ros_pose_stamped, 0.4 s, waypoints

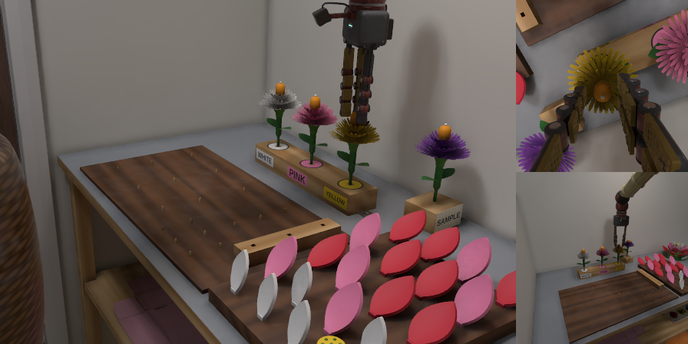R 756 -250 194, 0 0 -100, 66 75 0, 36. Camera -208 -734 489, 75 55 -37, 60 -80 3
pose: {position: {x: 0.7557, y: -0.2503, z: 0.1944}, orientation: {x: -0.351, y: -0.936, z: 0.001, w: 0.002}}
gripper: {position: 0.0359}

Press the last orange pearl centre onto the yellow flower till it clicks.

pose: {position: {x: 0.7584, y: -0.2333, z: 0.2545}, orientation: {x: -0.316, y: -0.949, z: 0.000, w: 0.002}}
